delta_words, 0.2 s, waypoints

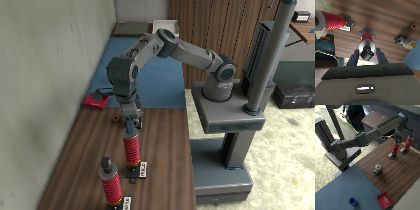R -99 584 574, 0 100 1, -28 -1 96, 51. Base. Camera 1662, 0 65 76, 100 0 0

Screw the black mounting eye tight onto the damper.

R right 1 near 1 ccw 31
